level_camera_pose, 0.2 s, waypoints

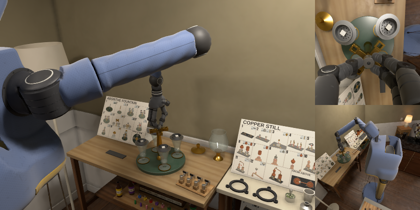R -32 645 1406, -1 100 0, -69 -1 -72, 16, tips 0 -20 177, 15 19 179, -15 17 178. Base. Camera 891, -2 35 94, 100 6 0
R492661602499600500431499428016t500500500i500500500m500500500 B500500500

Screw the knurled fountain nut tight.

R493661601500600500408500462001t500513495i500489497m500493497
